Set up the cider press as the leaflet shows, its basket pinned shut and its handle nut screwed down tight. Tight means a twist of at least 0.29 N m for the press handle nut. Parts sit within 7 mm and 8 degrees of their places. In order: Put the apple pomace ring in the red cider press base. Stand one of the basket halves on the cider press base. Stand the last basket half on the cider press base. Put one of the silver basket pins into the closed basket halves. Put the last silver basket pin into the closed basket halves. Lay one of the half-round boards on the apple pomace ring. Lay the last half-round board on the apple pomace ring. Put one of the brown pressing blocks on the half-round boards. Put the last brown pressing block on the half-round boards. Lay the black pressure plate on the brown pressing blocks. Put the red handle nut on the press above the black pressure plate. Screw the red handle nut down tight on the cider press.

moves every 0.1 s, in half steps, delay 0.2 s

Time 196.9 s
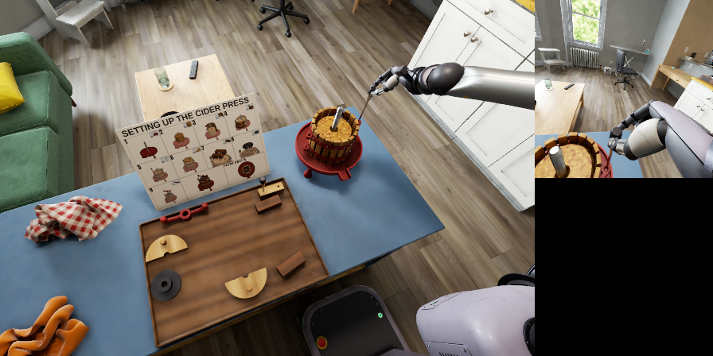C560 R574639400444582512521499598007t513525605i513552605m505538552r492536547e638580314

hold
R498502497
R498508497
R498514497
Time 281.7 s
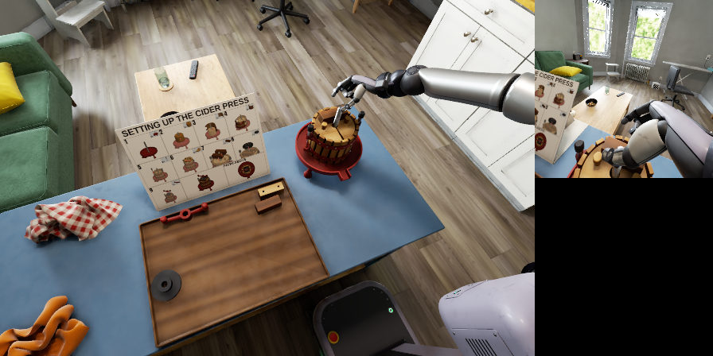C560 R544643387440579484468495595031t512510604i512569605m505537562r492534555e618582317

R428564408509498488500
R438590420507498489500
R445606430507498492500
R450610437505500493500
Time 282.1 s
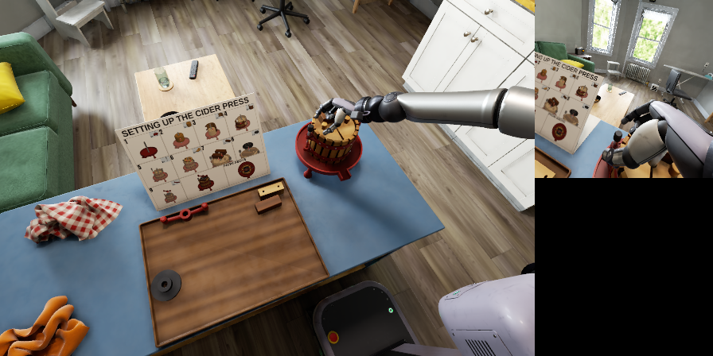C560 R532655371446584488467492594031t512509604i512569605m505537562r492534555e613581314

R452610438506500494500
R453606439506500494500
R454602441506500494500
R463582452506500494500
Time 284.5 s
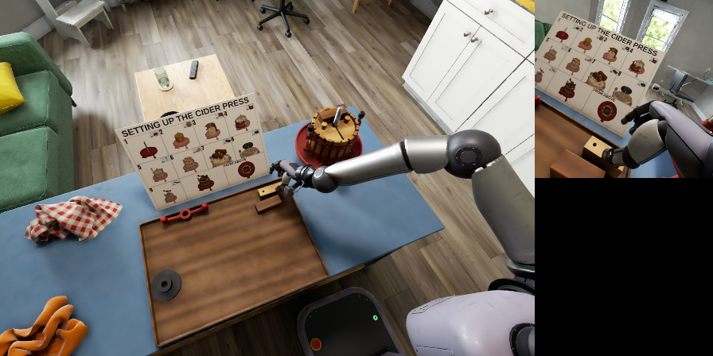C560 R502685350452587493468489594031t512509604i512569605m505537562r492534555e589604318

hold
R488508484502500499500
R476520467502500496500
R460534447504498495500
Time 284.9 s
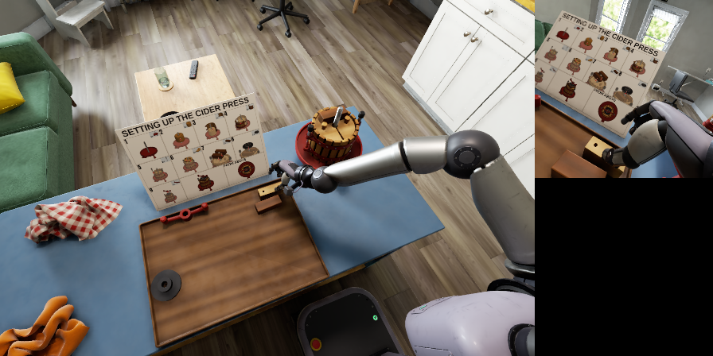C560 R501685349452587494468489594031t512509604i512569605m505537562r492534555e588604318

R452542438505498493500
R454540441505498493500e454538480
R465532451e471538489
R480518470503500498500e487528498
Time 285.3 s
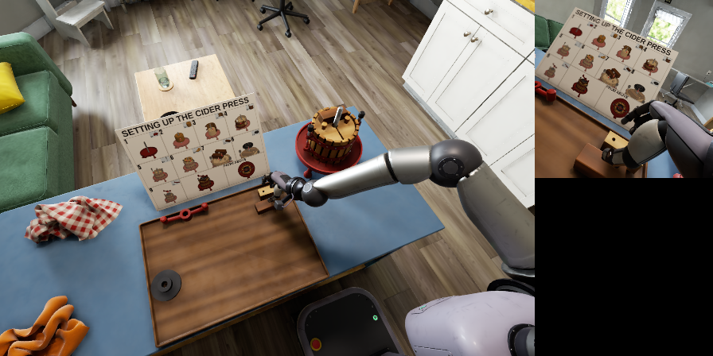C560 R494692340455589495467488594031t512509604i512569605m505537562r492534555e580609314

R492508486
hold
hold
hold
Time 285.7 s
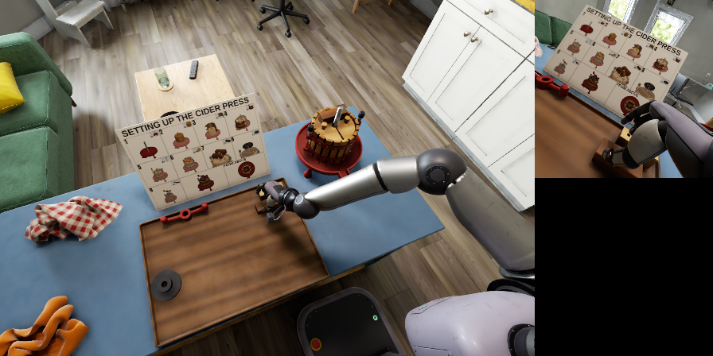C560 R492694337456590497467487593031t512509604i512569605m505537562r492534555e578612314

hold
hold
R503500501
hold
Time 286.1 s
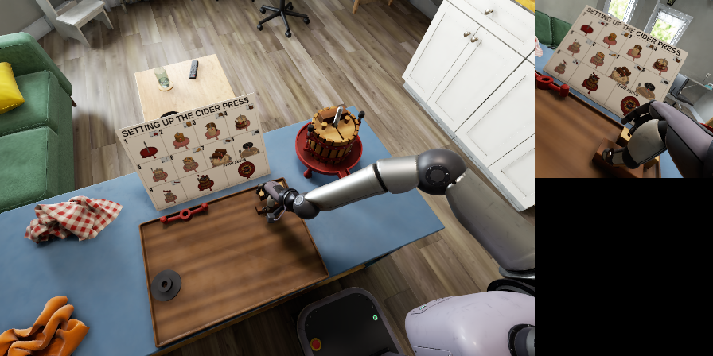C560 R492694337456590497467487593031t512509604i512569605m505537562r492534555e578612314

hold
hold
hold
R495518499
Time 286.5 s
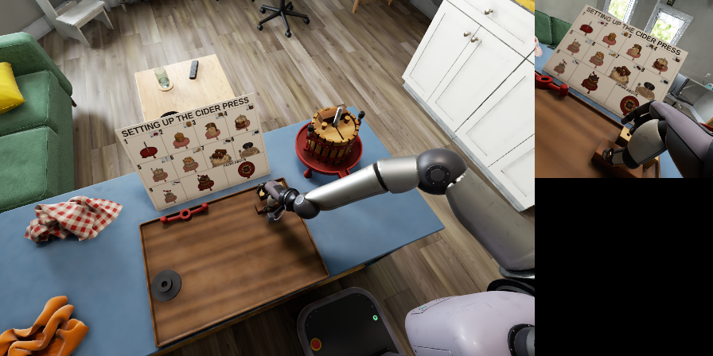C560 R492694337456590497467487593031t512509604i512569605m505537562r492534555e579613314

R491536496e495540503
R490552494e497560506
R491554496e499562505
R495552499500500500500
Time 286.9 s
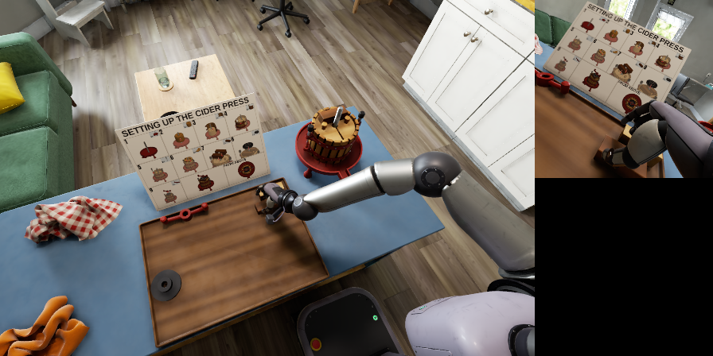C560 R491701337456590496467487593031t512509604i512569605m505537562r492534555e578618315

R497544499
R499528498
hold
hold
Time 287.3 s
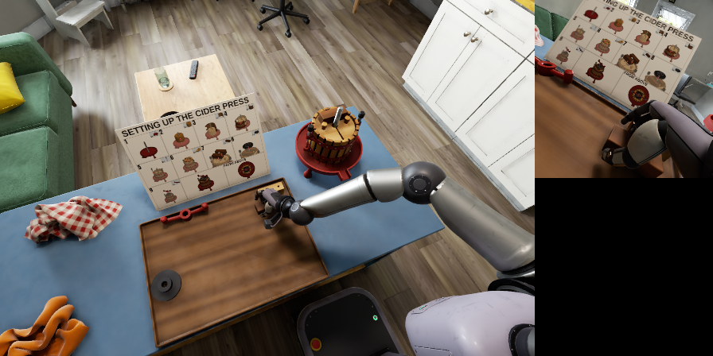C560 R490707337456590496467487593031t512509604i512569605m505537562r492534555e577626315

hold
hold
Rt500506500i500495500
hold
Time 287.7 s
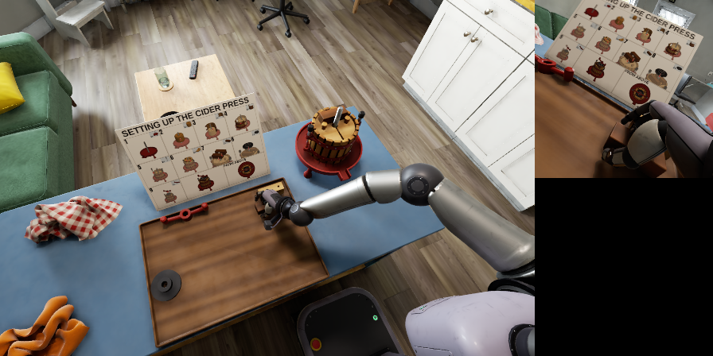C560 R490708337456590496467487593031t512509604i512569605m505537562r492534555e577626314

Ri500495500
Rt500504500i500495500
Rt500504500i500495500
Rt500504500i500495500
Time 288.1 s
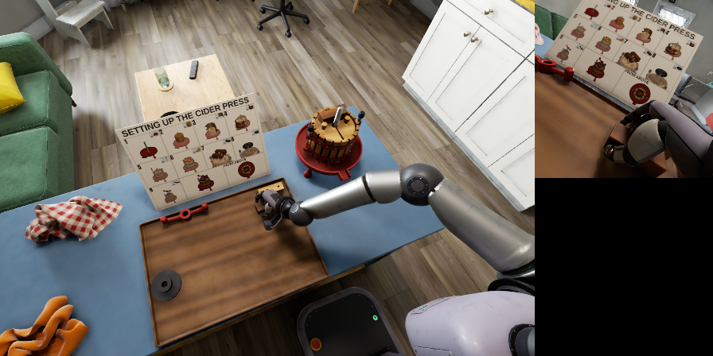C560 R490708337456590496467487593022t512515604i512563605m505537562r492534555e577626314

Rt500504500i500495500
Rt501500500i500499500
Rt500505499i501494499m500500499r500500499
Rt501511498i502488497m500500497r500500497
Rt501514497i502485496
Rm500500497
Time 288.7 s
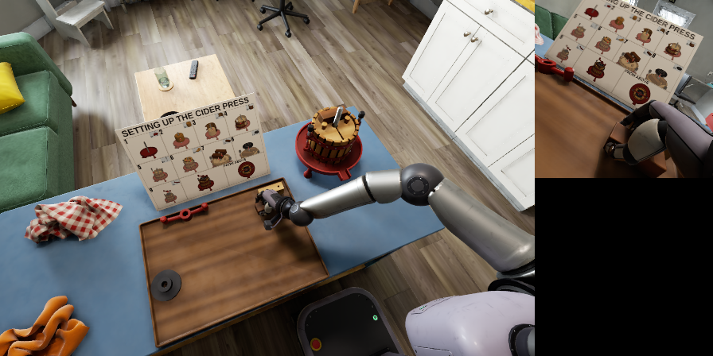C560 R490708337456590496466487593018t512518604i512560605m505537562r492534555e577626314

Rt501515497m500500497r500500498
Rr500500498
Rm500500497r500500498
Rr500500498
hold
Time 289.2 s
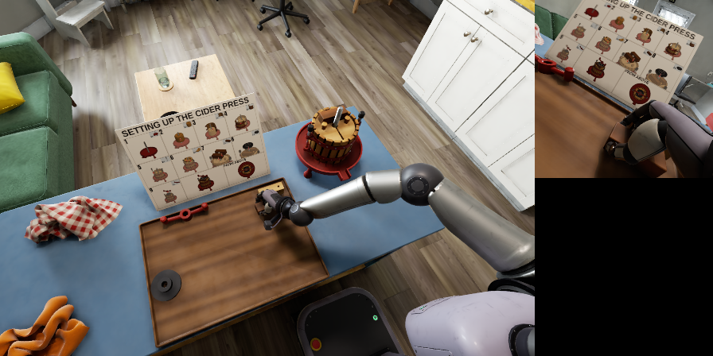C560 R490708337456590496466487593016t512519605i512558605m506537555r492534550e577626314

Rm500500498r500500498
R501500497
R503500489
R504500479m500501499r500501499
R506498474
R505498472e508506507
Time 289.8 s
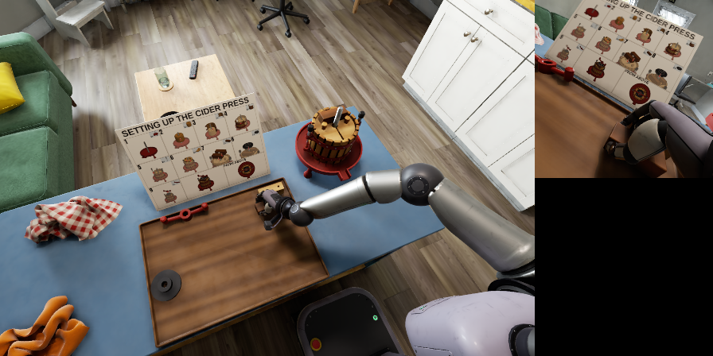C560 R490708335456590496466487593016t512519605i512559605m506537554r492534548e577626315

R505500472e508508507
R504500475r500501499e511510507
Re507508505
R501500490
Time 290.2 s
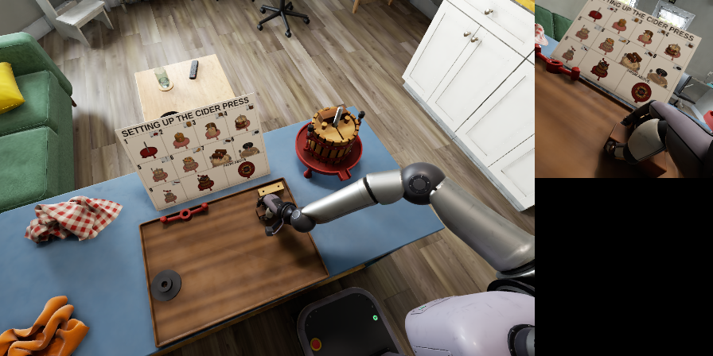C560 R491708331456590496466487593017t512519605i512559605m506538553r492535547e578626315

hold
hold
hold
Rt501507499i501493499
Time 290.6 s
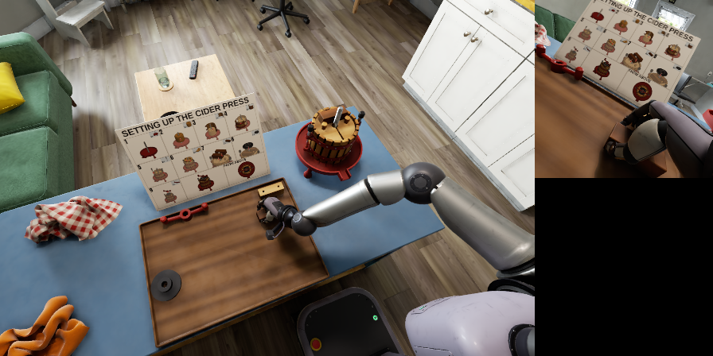C560 R491708330456590496466487593017t512519605i512559605m506538553r492536547e579627316

Rt500499500i500499500
Rt500498500i500501500
Rt500497500i500502500
Rt500496500i500503500
Rt500493500i500508500m500499502r500499502
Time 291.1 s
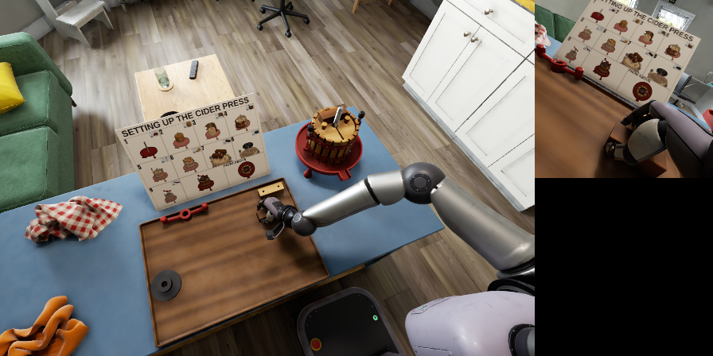C560 R491708330456590496466487593021t512517605i512561605m506538553r492536547e579627316

Rt500492500i500509500m500499505r500499504
Rm500498506r500498505
Rm500499506r500499505
Rm500500504r500500504
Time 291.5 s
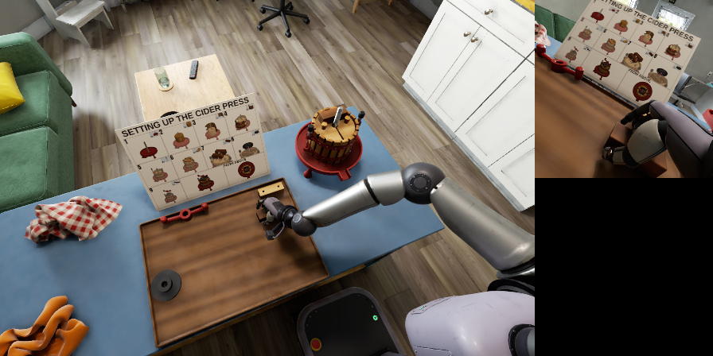C560 R491708330456590496466487593031t512509605i512570605m506537557r492534550e579627316

Rm500501503r500500503
hold
Rr500500501
hold
hold
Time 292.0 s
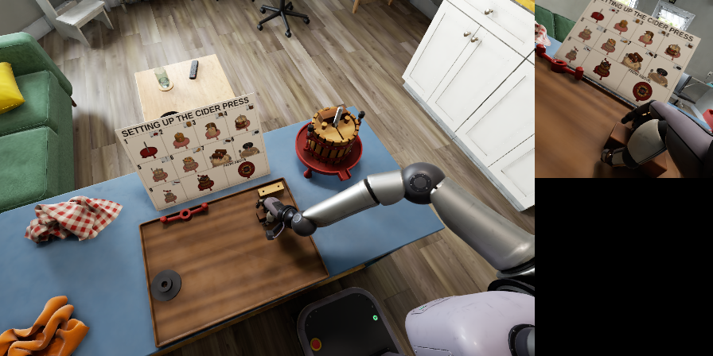C560 R491708330456590496466487593033t512508605i512571605m506537562r492534555e579627316

R514494504497498502500
R527490510493498504500
R540488516490496506500
R542490517486496508500
R545494518483494510500
R542498517481494511500
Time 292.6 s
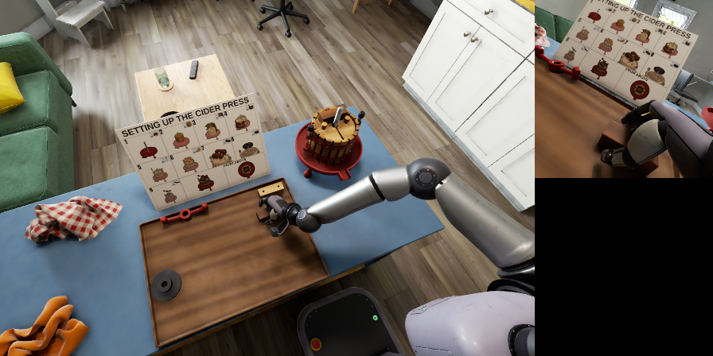C560 R496707332454588492465490593033t512508605i512571605m506537562r492534555e585625320

R537506516481494511500
R528510512484496509500
R517510506490498506500
hold
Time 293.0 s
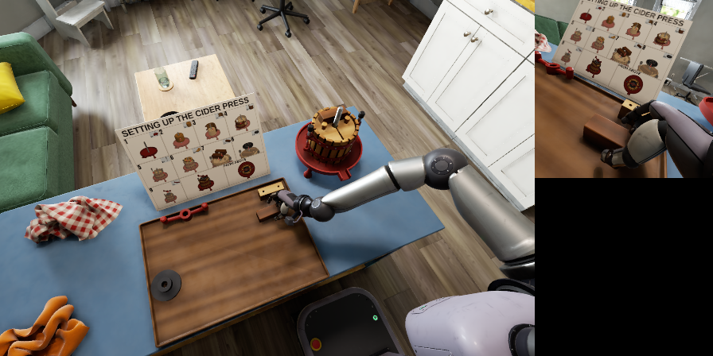C560 R503707334449584481463498593033t512508605i512571605m506537562r492534555e594626325

hold
hold
Rt500504500i500496500
Rt500505500i500495500
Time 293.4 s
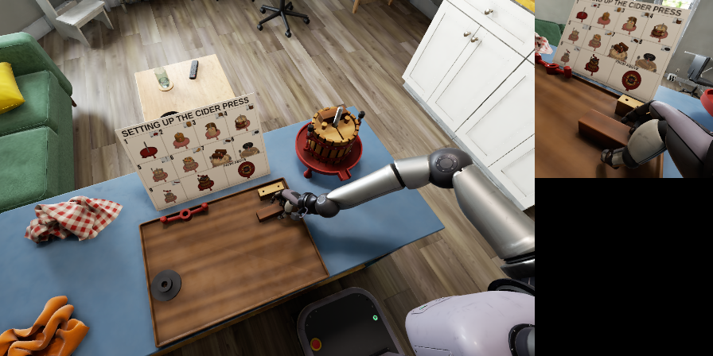C560 R504708335447582478462501593033t512508605i512571605m506537562r492534555e596627325

hold
Rt500504500i500495500
Rt500504500i500495500
Rt500504500i500494500
Rt500504500i500494500
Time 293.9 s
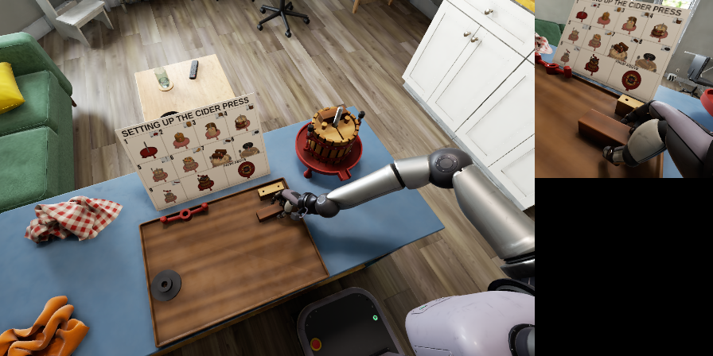C560 R504708335448582478462501593024t513514605i512563606m506537562r492534555e596627325

Rt500504500i500494500
Rt500505500i500494500
Rt500503499i501496499
Rt501509498i502490497m500500498r500500499
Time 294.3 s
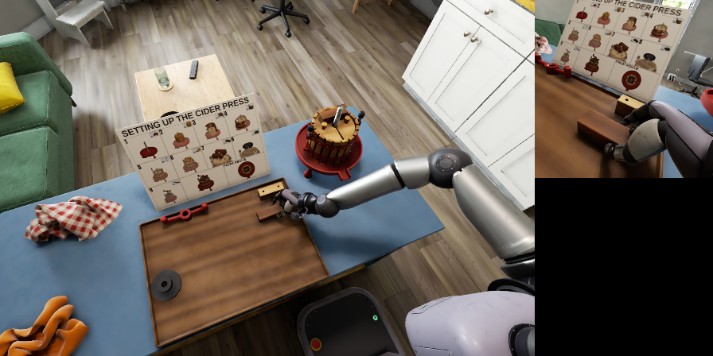C560 R504708335447582478462501593018t513517605i512559606m506537562r492534555e596627325

Rt501516496i502484495m500500497r500500497
Rt501518496i502483495
Rm500500497
Ri503483495r500500498
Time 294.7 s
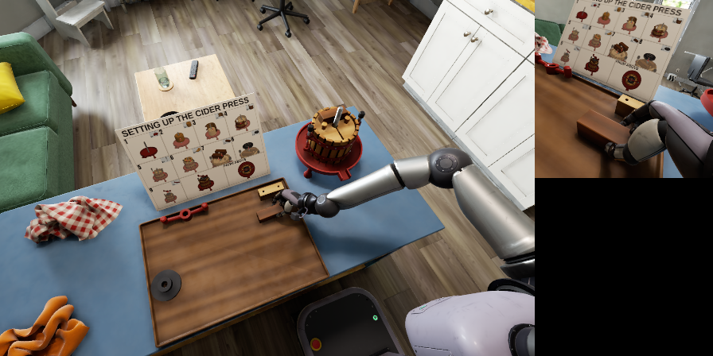C560 R504708335448582478462501593016t512518604i512557605m506537559r492534552e596627325

Rm500500497r500500498
Rr500500498
hold
Rt502518495m500500498r500500498
R499490498
R499478498
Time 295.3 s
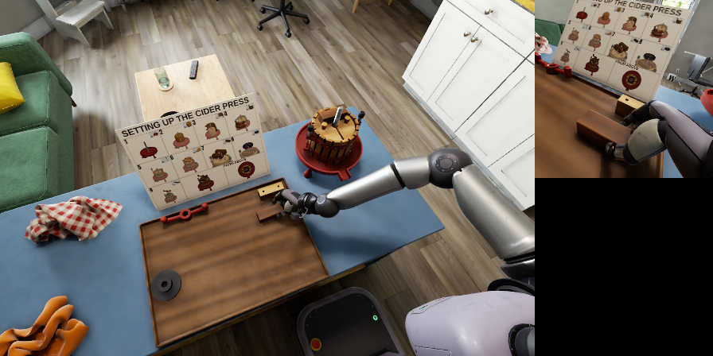C560 R504708335448582478462501593016t513518604i513557605m506537555r492534549e596627325

R499462498m500500498r500501499
R502452499
R502450499
R502454499t502517496m500501499r500501499
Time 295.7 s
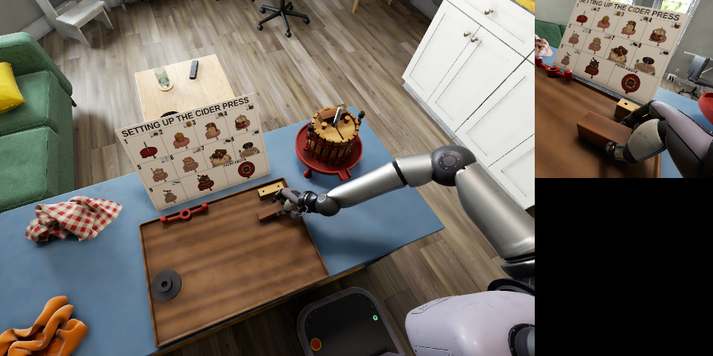C560 R504703335448582478462500593016t513519604i513557605m506537553r492535548e596623325

R499466498
R499480498
hold
hold
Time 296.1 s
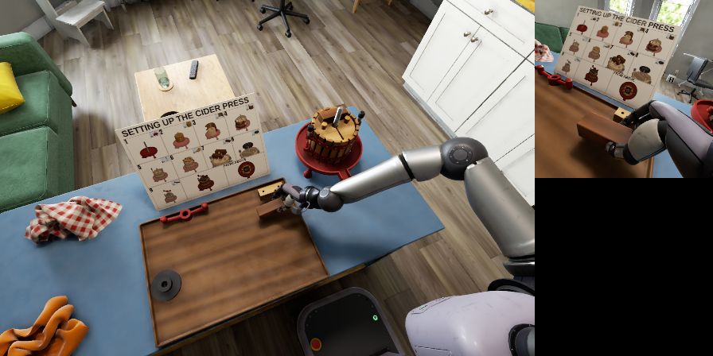C560 R504696335448582478462501593017t513518604i513557605m506538552r492536547e597617325

hold
R515482503501500502500
R535462508
R559438514499502503500
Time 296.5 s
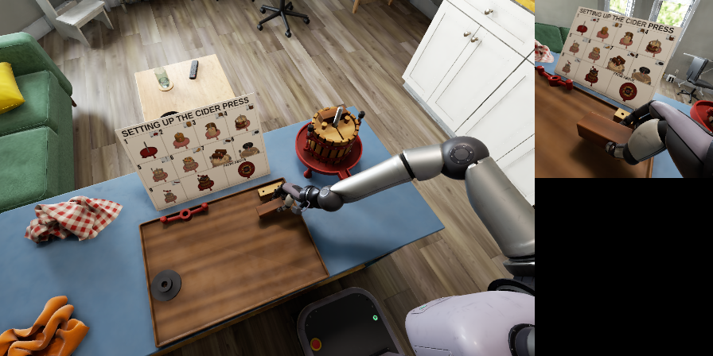C560 R504696335447582478462500593017t513518604i513557605m506538552r492536547e597617325

R578422519498502504500
R589412527498504504500e602434501
R594408535498502504500e608430491
R595408544496502505500e604428479
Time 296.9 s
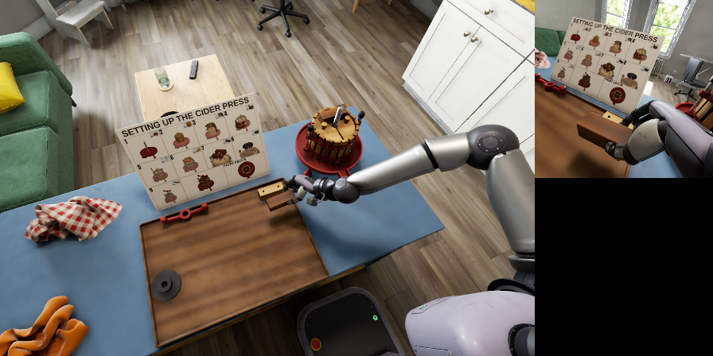C560 R516684339446581479464500593017t513518604i513557605m506538552r492536547e611607327

R595412552497502506500e595426468
R593416561497504506500e581428460
R591422570e564430456
R587428582498504504500e540432454
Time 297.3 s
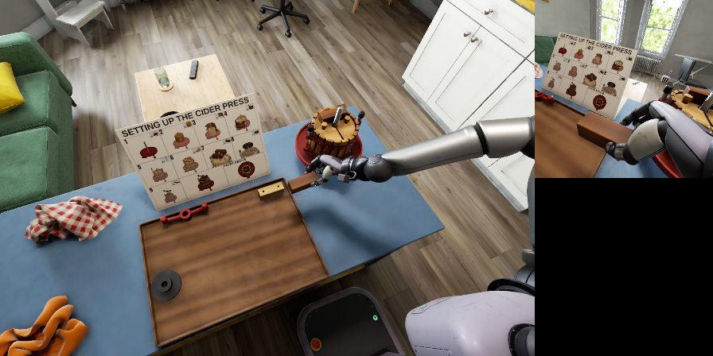C560 R535668349442579478465501594017t513518604i513557605m506538552r492536547e628595322

R583434588498504504500
R579440597499504505500
R575446602
R570454605498502504500
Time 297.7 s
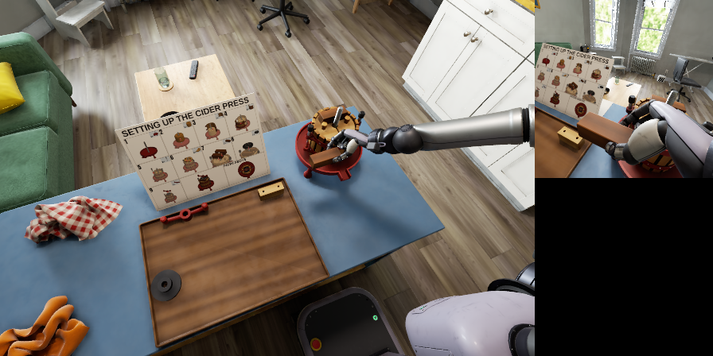C560 R547658363440577478467501594017t513518604i513557605m506538552r492536547e633584315

R564460602498504504500
R551470584
R535478561
R519488533
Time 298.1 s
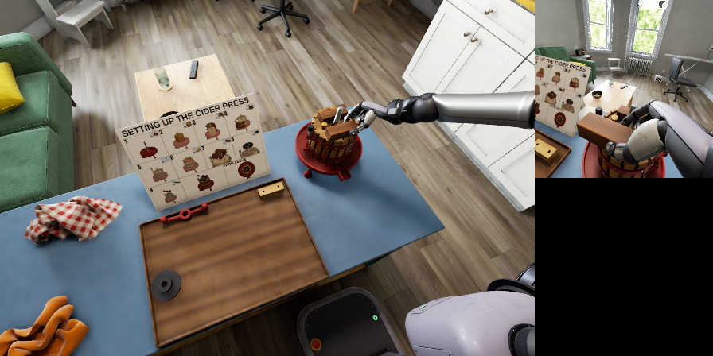C560 R558651380438575478469502595017t513518604i513557605m506538552r492536547e628581314

hold
hold
R499498498
hold
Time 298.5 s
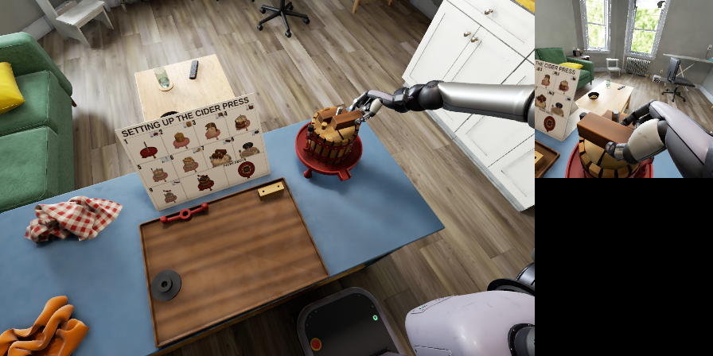C560 R561650385438575478469502595017t513518604i513557605m506538552r492536547e627582315

hold
hold
Rt503517496
R495498496
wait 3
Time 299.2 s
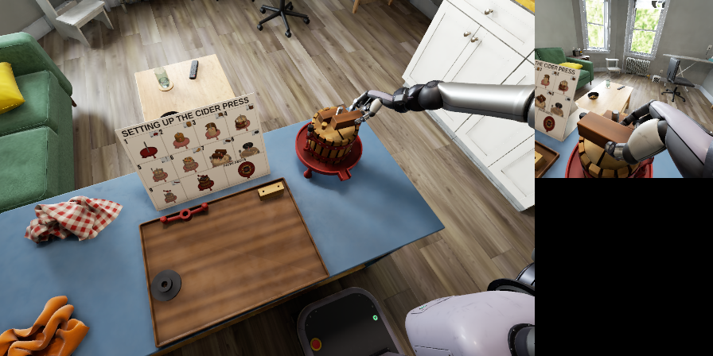C560 R561650385438575479469501595017t514518604i513557605m506538552r492536547e627582315

hold
R497504502503498501500
R495512507505498501500
R494518510505496501500
R494518510505496501500
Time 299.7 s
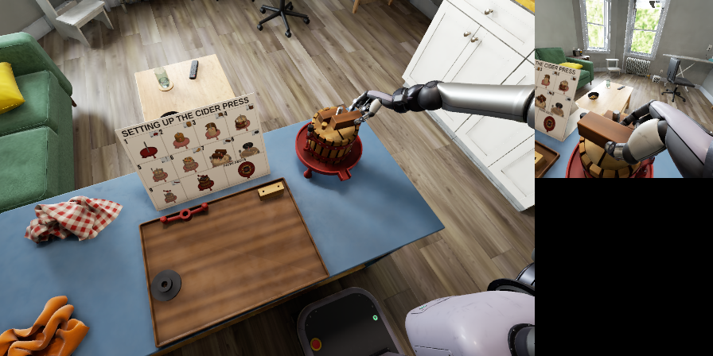C560 R560650385437575479469501595017t514518604i513557605m506538552r492536547e627584315

hold
hold
R499500498
hold
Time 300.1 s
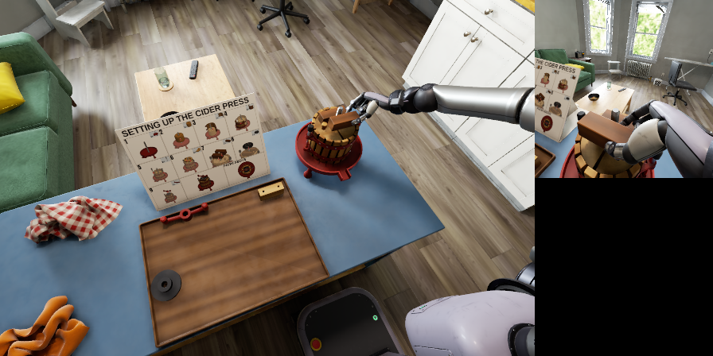C560 R560653387437575479467498594017t514518604i513557605m506538552r492536547e628587317

hold
hold
R497512499500498500500
R498526501501496502500
R498538501
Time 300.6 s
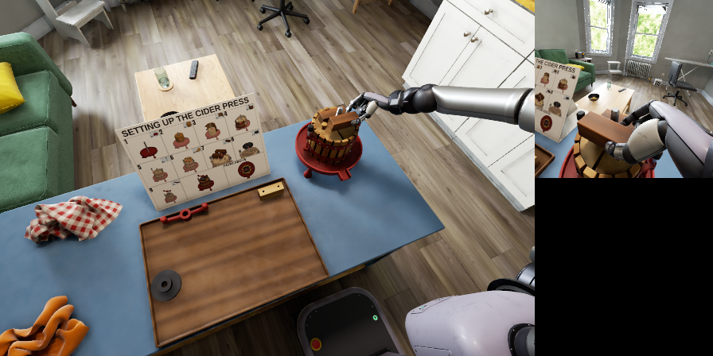C560 R560654387437575479467498594017t514518604i513557605m506538552r492536547e628587318

R498542501
R497536499
R497526499
R499514498
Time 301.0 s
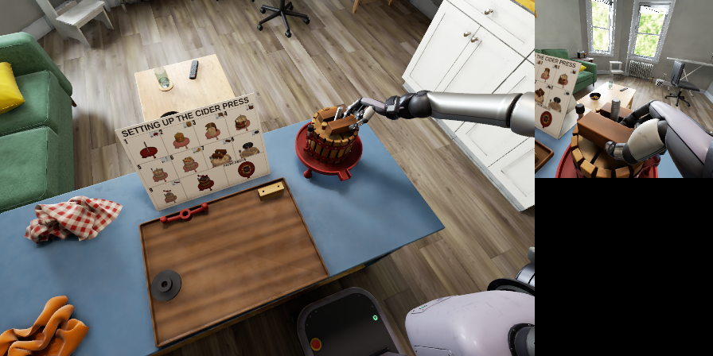C560 R560661388437575479465497594017t514518604i513557605m506538552r492536547e629592321

hold
Rt500517496
hold
hold
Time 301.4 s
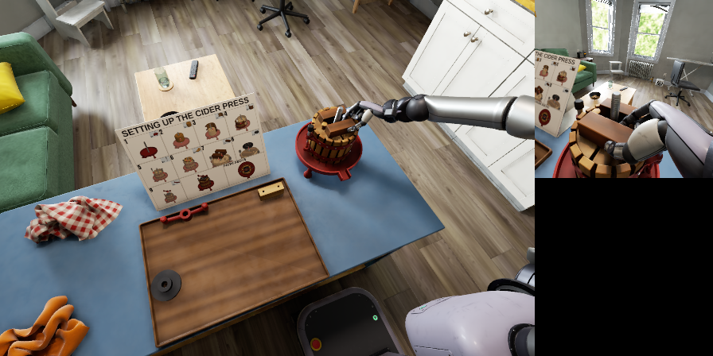C560 R560663388437575479465497594017t515518604i513558605m506538552r492536547e630594321

R498502497t500509498i501491498
Rt501500500i500499500
Rt500498500i500501500
Rt500497500i500502500
Rt499496500i500503500
Rt499496500i500506500m500500502r500499502
Rt499498500i500505500m500497504r500499504
Rt499499500i500503500m500499506r500499504
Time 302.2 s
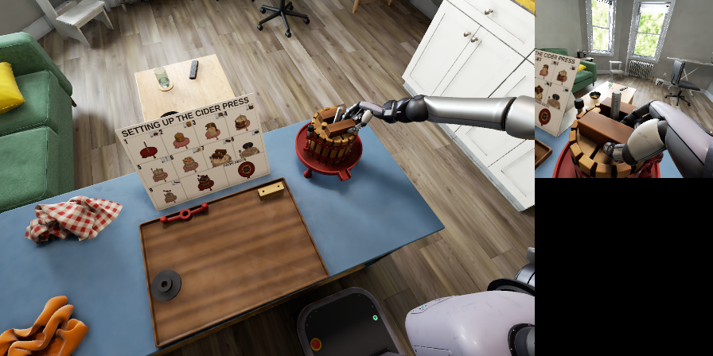C560 R560663388437575479465497594024t514514605i513562606m506538553r492535548e630594322

Rt499500500m499500509r500499505
Rt499500500m499501508r500499504
Rm499501508r500500503
Rm500501506r500500502
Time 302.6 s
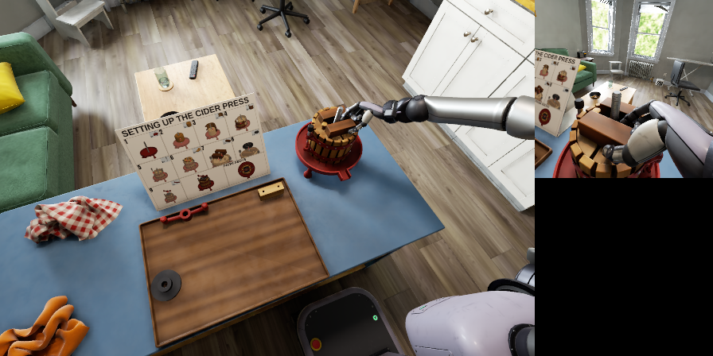C560 R560663388437575479465497594025t514513605i513565606m505536560r492534553e630594322

hold
hold
hold
R497484499
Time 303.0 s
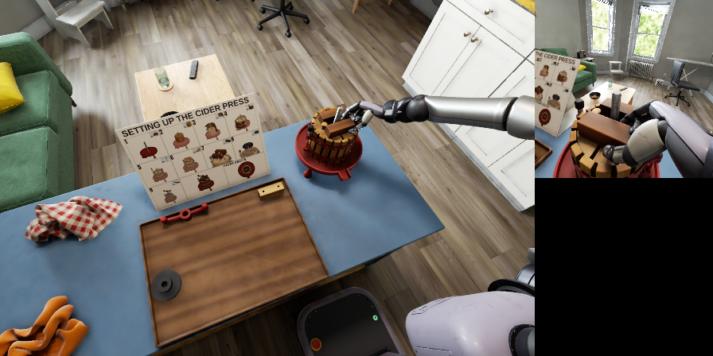C560 R560663388437575479465497594025t513513605i513565606m505536565r492534555e630594321

R497466499m500500502
R497442499m500501499
R498428497m500500496
R500430496
R498444497
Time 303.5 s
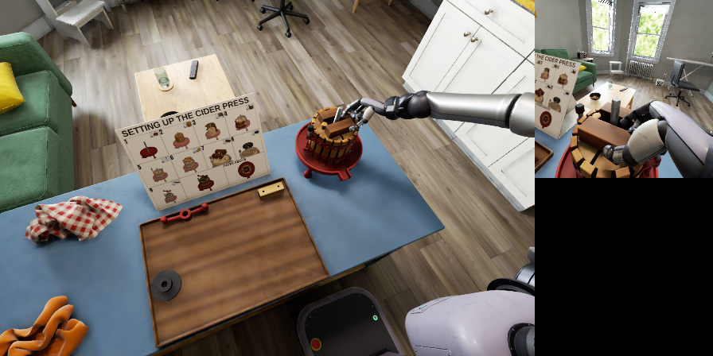C560 R559657388437575479465497594026t513513605i513565606m505537566r492534555e629589319

R499466498m500499499
hold
hold
hold
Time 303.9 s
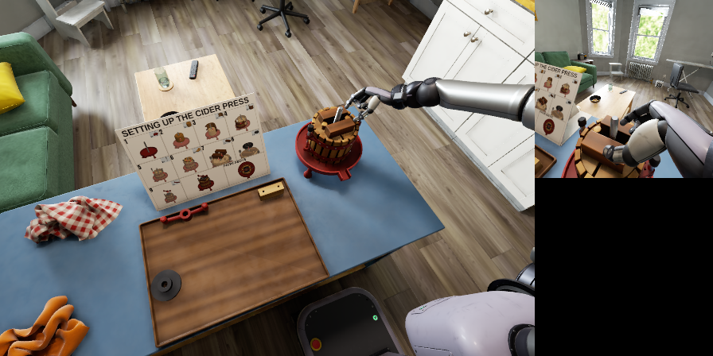C560 R560648388437575479465497594025t513513605i513565606m505536563r492534555e627585316

hold
R491484489t500493500i500507500
R483472475
R465468448499498498500
R449476423501498497500
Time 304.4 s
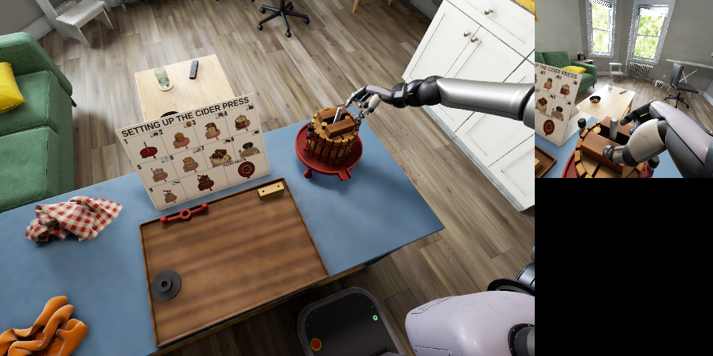C560 R559647387437575479465497594030t513510605i513569606m505536563r492534555e627583315

R436494405500496496500
R435512399501496495500
R438540404
R443566413500498496500
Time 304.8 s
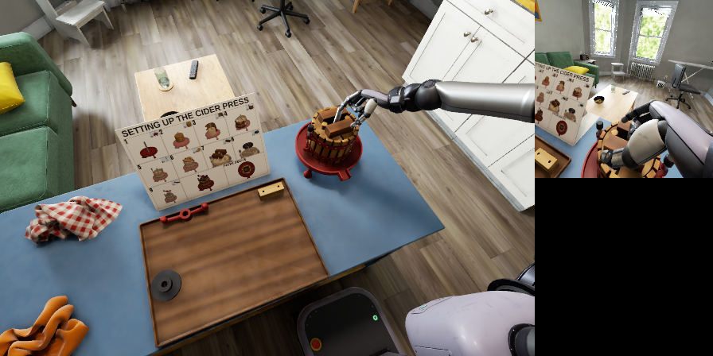C560 R551644374438576478464498593035t513506605i513572606m505536563r492534555e626577310

R449586423500498496500
R455594431
R458594436501496497500
R464586442
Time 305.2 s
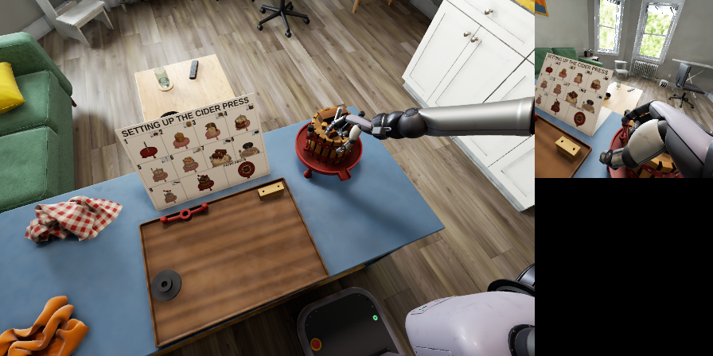C560 R541655360441577477463499593035t513506605i513572606m505536563r492534555e630584316

R470570453
R477550465
R486528480500500500500
hold
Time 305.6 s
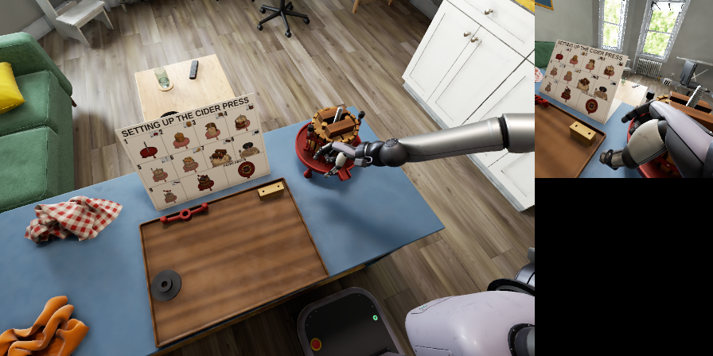C560 R535671350442578477461499592035t513506605i513572606m505536563r492534555e631598323

hold
R498500497
hold
hold
B500502500
